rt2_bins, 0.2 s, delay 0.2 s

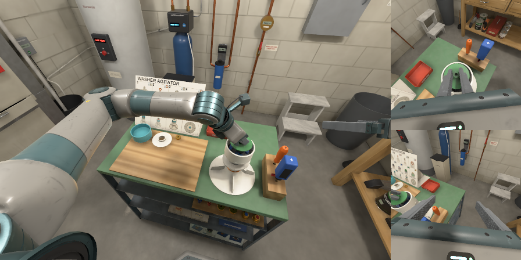R 611 -364 346, 69 36 -63, 37 -92 -11, 128. L 556 -60 252, 40 -48 -78, -76 -65 0, 20. Base. Camera 134 18 701, 68 17 -72, 24 -97 0

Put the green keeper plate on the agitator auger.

0 128 128 128 128 128 128 0 128 128 124 128 128 128 255 128 128 128
